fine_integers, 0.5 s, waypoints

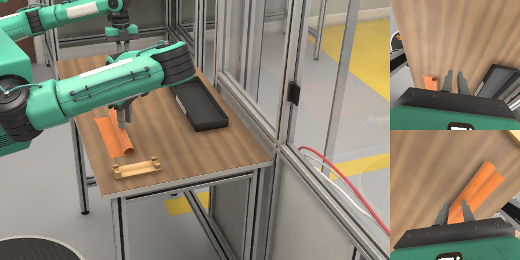R 456 -60 847, 1 0 -100, -86 -50 0, 31. L 592 193 934, -6 -20 -98, 97 -26 0, 13. Base. Camera -251 -1500 1826, 48 70 -53, 83 -56 2
45602,-5969,84670,27226,-15670,135,3088,59224,19317,93382,23838,18300,-2566,1273,0,0,0

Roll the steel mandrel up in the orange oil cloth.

45464,-6070,83502,27293,-15537,154,3088,59164,19347,93389,23845,18296,-2544,1273,-9,-7,1
